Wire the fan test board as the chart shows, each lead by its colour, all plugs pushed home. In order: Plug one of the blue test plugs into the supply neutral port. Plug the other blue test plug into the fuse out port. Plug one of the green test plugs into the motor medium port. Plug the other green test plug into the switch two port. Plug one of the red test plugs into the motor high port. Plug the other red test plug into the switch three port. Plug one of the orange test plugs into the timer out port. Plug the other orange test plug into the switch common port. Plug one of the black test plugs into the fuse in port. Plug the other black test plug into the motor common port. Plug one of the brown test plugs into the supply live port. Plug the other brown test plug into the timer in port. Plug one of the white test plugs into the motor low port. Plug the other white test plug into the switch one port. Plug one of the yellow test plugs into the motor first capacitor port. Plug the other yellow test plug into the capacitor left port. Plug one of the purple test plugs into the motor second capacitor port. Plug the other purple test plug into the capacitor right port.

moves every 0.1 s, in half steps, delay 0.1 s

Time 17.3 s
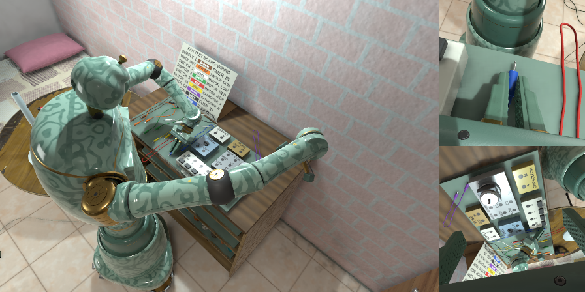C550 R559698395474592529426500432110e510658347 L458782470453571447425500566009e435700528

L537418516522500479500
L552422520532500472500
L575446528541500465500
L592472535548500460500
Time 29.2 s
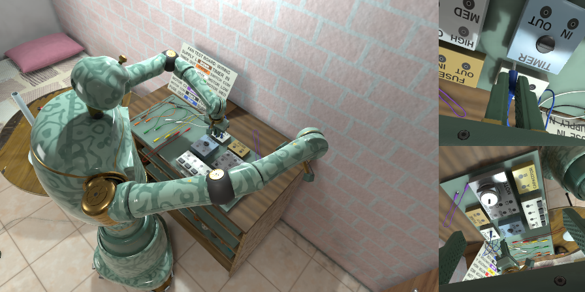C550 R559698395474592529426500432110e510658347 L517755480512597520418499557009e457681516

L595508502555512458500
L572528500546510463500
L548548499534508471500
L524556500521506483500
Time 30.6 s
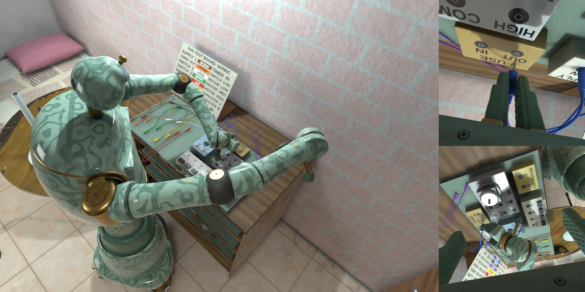C550 R559698395474592529426500432110e510658347 L537769481545570555423499564009e471694495

L497512501
L499510502
L500510500
L500510500
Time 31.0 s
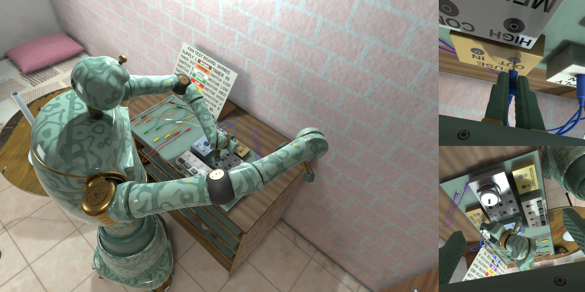C550 R559698395474592529426500432110e510658347 L537772481545570555423499564009e471695495

L498512499
L498512499
L496514498
L496514498
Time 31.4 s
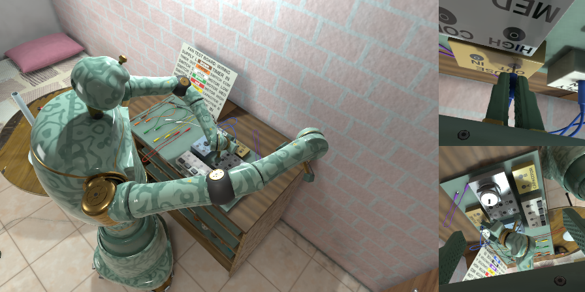C550 R559698395474592529426500432110e510658347 L537774481546570555423499564009e471697494

L496516498
L496518500
L496520500
L496524500
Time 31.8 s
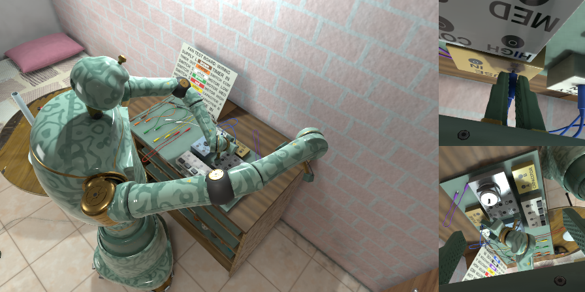C550 R559698395474592529426500432110e510658347 L537775481546569556423500564010e471698493

L496526500
L496524500
L500500500499500502500
hold
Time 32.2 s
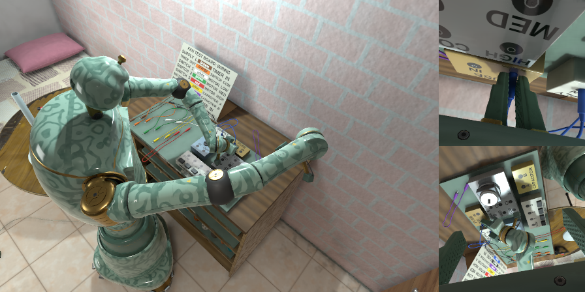C550 R559698395474592529426500432110e510658347 L537776481547569556423500564010e471699493

L498502499
R498498499 L498502499497500501500
hold
hold
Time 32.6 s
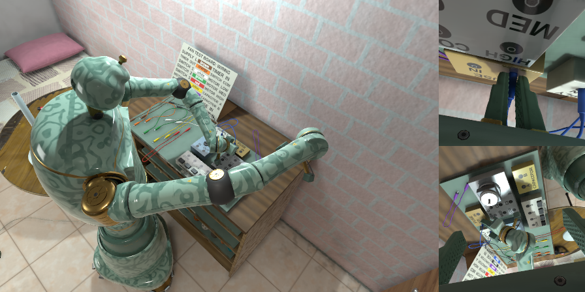C550 R559698395474592529426500432110e510658347 L537776481546569556423499564010e471699493

L500500500500500500500
hold
hold
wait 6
L498500499500500500510
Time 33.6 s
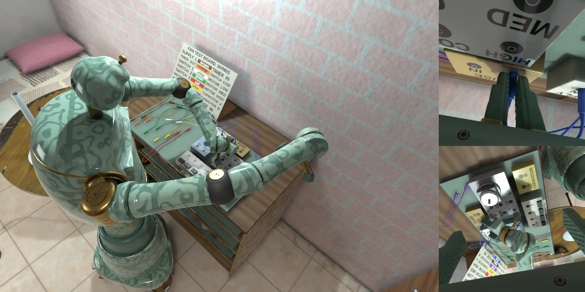C550 R559698395474592529426500432110e510658347 L537776481546569556423499564010e471699493

L498502499499500502500
L496502498
L498498499497500501500
L496494498
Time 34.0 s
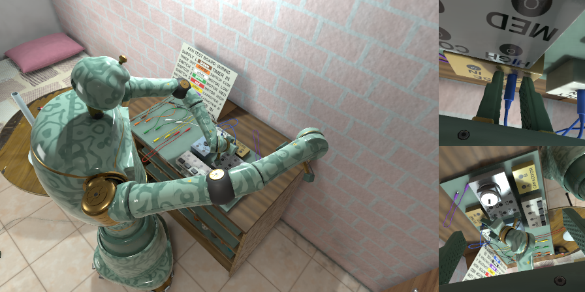C550 R559698395474592529426500432110e510658347 L537777481545570555423499564020e471699493

L493486495500500500500
L489470491499500502500
L485450485496500505500
L480428487490500509500
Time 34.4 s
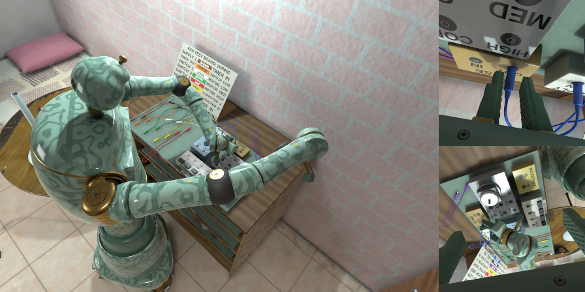C550 R559698395474592529426500432110e510658347 L536772480544571554423499564020e470697495

L476414494480500515500e487432545
L465414505473500521500
L451426514471502527500
L427450523468502530500
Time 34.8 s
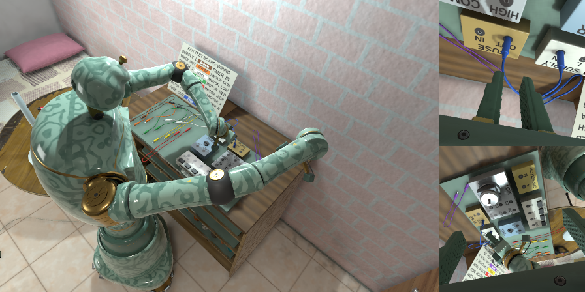C550 R559698395474592529426500432110e510658347 L529756479536583543424500565020e467685503

L405476529468500530500
L388492532468500530500
L382498536468500530500
L382500536466500529500
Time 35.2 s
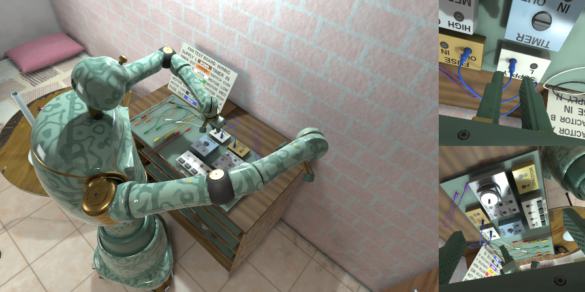C550 R559698395474592529426500432110e510658347 L510751484518596522425499566020e454679519

L380502536466500529500
L381508534468500530500
L381516534469500530500
L384524533469500530500
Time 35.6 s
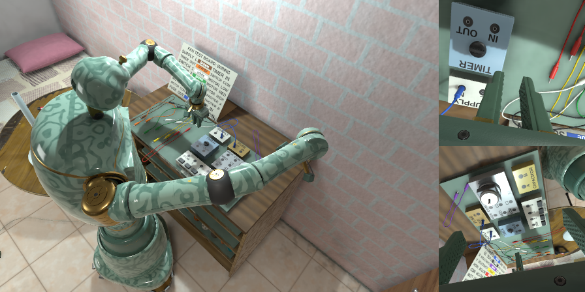C550 R559698395474592529426500432110e510658347 L485752491499600498425500566020e433680532

L385530533468500530500
L385534533468502530500
L385536533468502528500
L387536534470500529500
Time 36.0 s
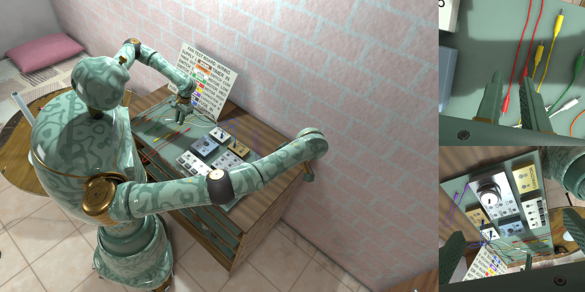C550 R559698395474592529426500432110e510658347 L462758498479595476426500567020e414683538

L387534534470500529500
L390532533470502529500
L394534533470502529500
L407538530473500528500
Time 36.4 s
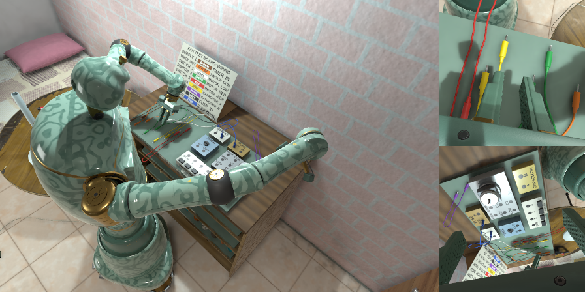C550 R559698395474592529426500432110e510658347 L439765505462582457426501567020e400685538

L425546522474500524500
L451544514481500518500
L475538509487502514500e538514499
L489524504492502508500e527508498
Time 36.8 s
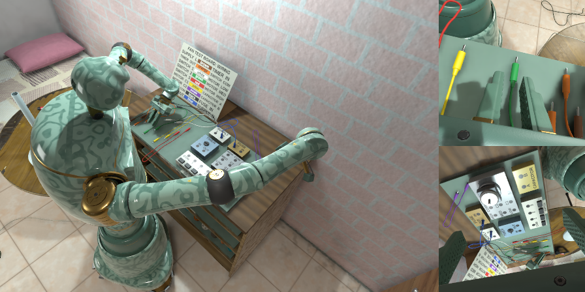C550 R559698395474592529426500432110e510658347 L425774509450566444426500567020e400688538

hold
hold
hold
hold
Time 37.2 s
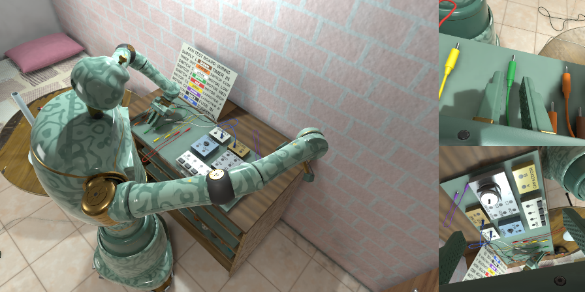C550 R559698395474592529426500432110e510658347 L425776509449564443426501567020e404690538

hold
hold
L502500501
hold
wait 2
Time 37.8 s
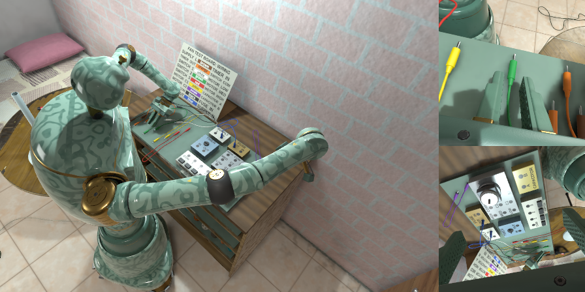C550 R559698395474592529426500432110e510658347 L425776509448564443426500567020e404690538

L492504492
L485510485500498500500
L480518476
L476524474
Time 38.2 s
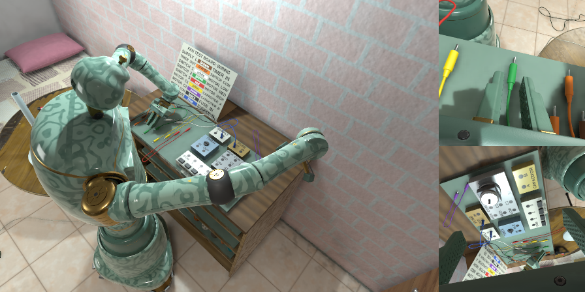C550 R559698395474592529426500432110e510658347 L423778507449564443426500567020e403690538

L481524479
L486522487
L494516493501498498500
L499512497
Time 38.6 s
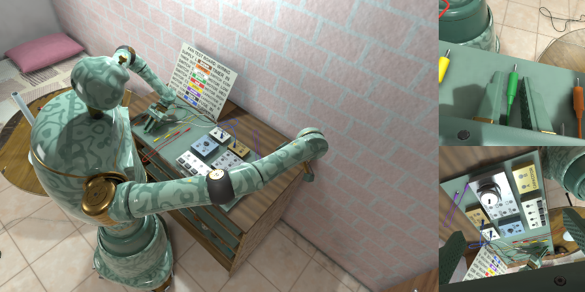C550 R559698395474592529426500432110e510658347 L420783504449564443425500567020e403692537

L500506500
hold
hold
L500500500500500500480
hold
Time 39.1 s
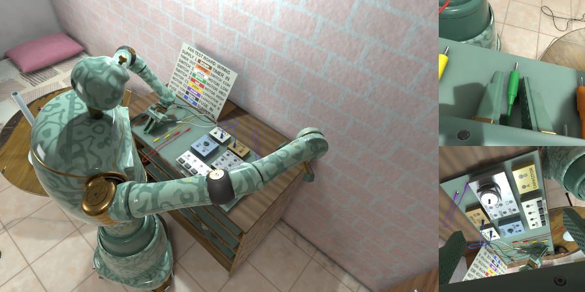C550 R559698395474592529426500432110e510658347 L420784504450564442425500566020e404692537

hold
hold
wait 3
L501488498
L503472497503502499500
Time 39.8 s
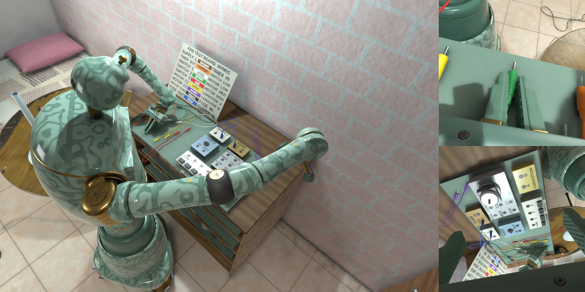C550 R559698395474592529426500432110e510658347 L420784504450564442425500566009e404692537

L511448494508502492500
L523428488514502487500
L542420479521504481500
L563422470526506476500
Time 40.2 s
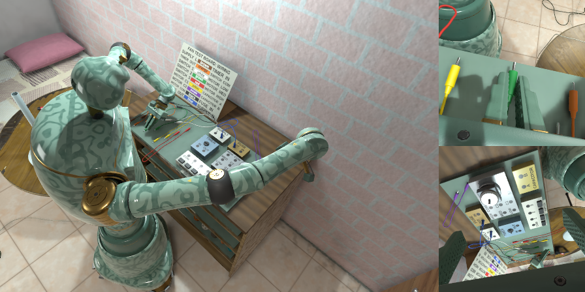C550 R559698395474592529426500432110e510658347 L423774502453570447426501567009e397687538

L585436460526506474500
L599450453527506472500
L606458450527506472500
L606460450528506471500
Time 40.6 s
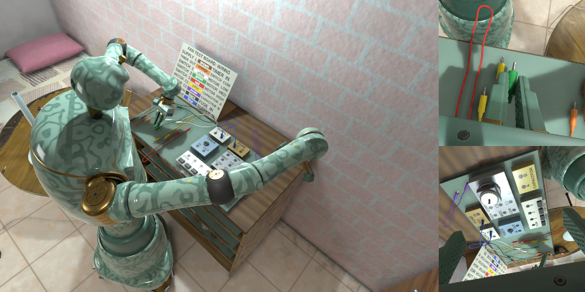C550 R559698395474592529426500432110e510658347 L439761495465586464429500570009e398684538

L609460449528506471500e596486495
L609458449527506468500e607478485
L609462449527506468500e607478479
L609468449527506468500
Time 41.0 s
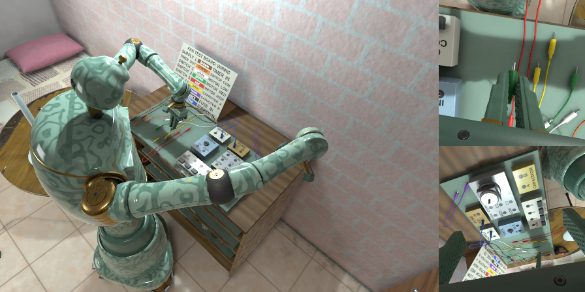C550 R559698395474592529426500432110e510658347 L462753485483597485432499574009e418681537

L612480448527506468500
L616490448528506466500
L617496446528506464500
L617500446528506464500
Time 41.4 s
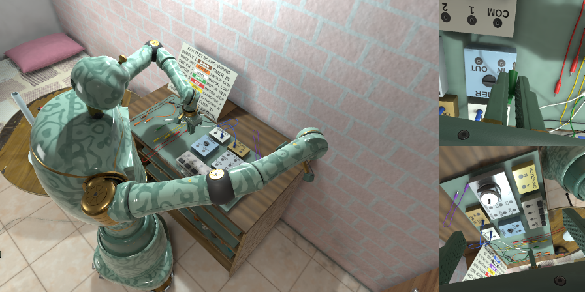C550 R559698395474592529426500432110e510658347 L485748475505600505435499576009e441678528

L617500446527508464500
L614504449527508464500
L595520456526508465500
L573538466525506467500
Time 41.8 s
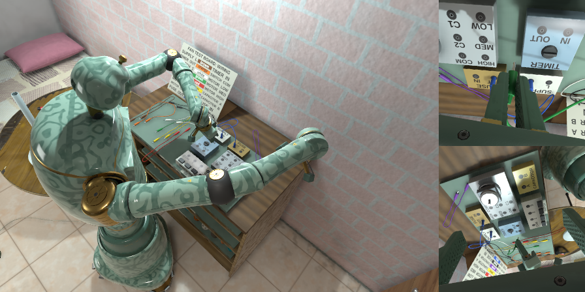C550 R559698395474592529426500432110e510658347 L510748464529593524439499579009e461678511

L546558479522506470500
L524574491517506475500
L510574498512504483500
L504562502507502490500
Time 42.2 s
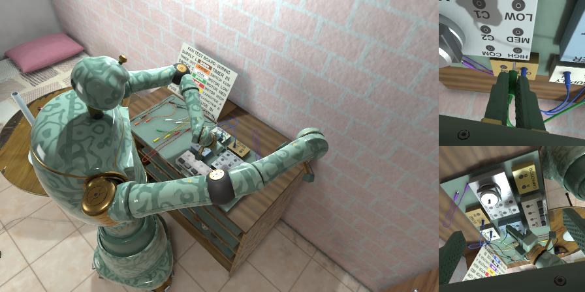C550 R559698395474592529426500432110e510658347 L521759458549580536442499582009e469687500

L499542502504500495500
L497526501
L497512501
hold
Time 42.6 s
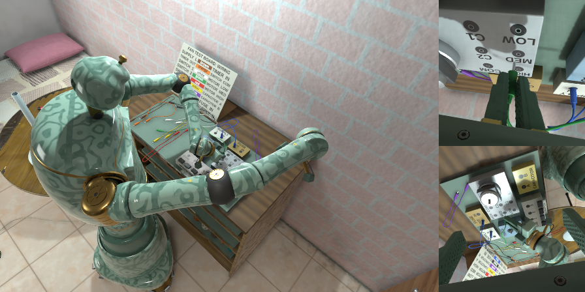C550 R559698395474592529426500432110e510658347 L522768458553576538443499582009e470695497

hold
hold
hold
hold
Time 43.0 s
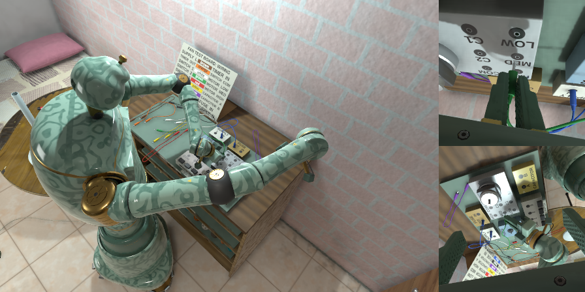C550 R559698395474592529426500432110e510658347 L522769458553576538443499582009e470695497

hold
L497500501
hold
hold
hold
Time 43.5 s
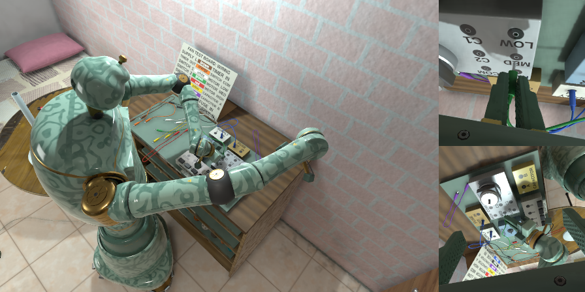C550 R559698395474592529426500432110e510658347 L522769459553576538443499582009e470695497

L500500500
L499506502
L499510502
L499510502
L500510500
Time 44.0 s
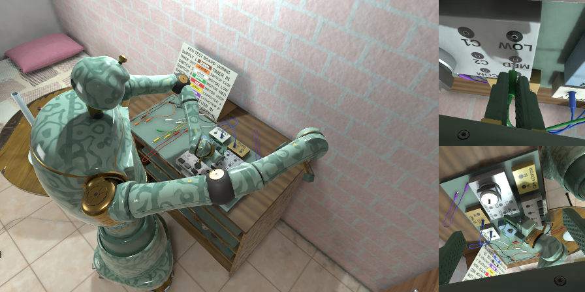C550 R559698395474592529426500432110e510658347 L522770459553576538443499582009e469696497

L500510500
L498510499
L498512499
L498516499
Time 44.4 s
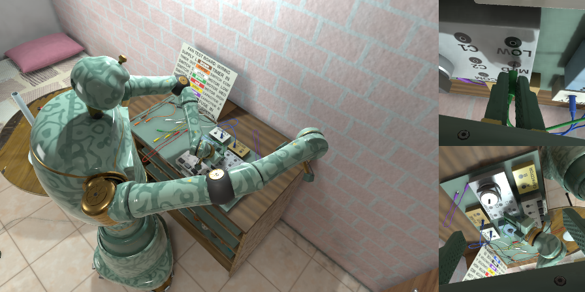C550 R559698395474592529426500432110e510658347 L522772459553576538443498582009e469697496

L498516499
L498518499
L498520499
L498524499
